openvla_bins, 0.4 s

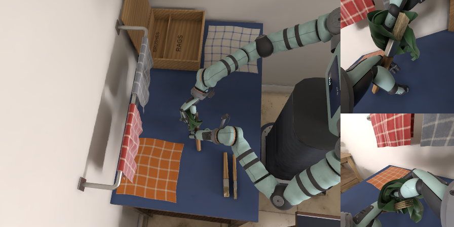R 83 42 1315, 17 95 26, -99 17 3, 0, tips 13 31 106, 19 42 106, 3 39 105. L 124 82 1407, -14 -6 99, 98 -17 13, 44, tips 13 -10 105, 18 -67 106, 3 -68 105. Base. Camera 1364, -9 -38 -92

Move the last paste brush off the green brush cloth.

129 127 129 128 128 128 0 128 128 128 128 128 128 128 128 128 128 128 128 128 128 128 141 128 128 128 128 127 127 128 128 128 128 128 128
